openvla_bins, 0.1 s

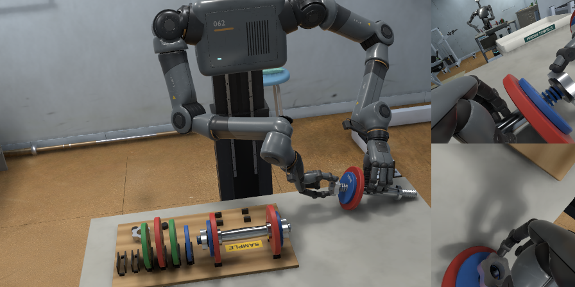R 330 122 1568, 98 15 15, -21 61 76, 28, tips 15 15 123, 26 74 125, 6 45 63, -14 42 57. L 450 126 1579, -16 95 27, -12 -29 95, 23, tips 17 -27 123, 25 -67 125, 6 -68 124, -14 -67 121. Base. Camera 1775, -9 -88 -46

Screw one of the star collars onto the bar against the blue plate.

129 127 127 128 128 128 82 128 126 128 128 130 128 128 128 129 128 128 128 128 128 128 128 128 128 21 128 128 128 128 128 128 128 128 128 128 128 128 128 128 128
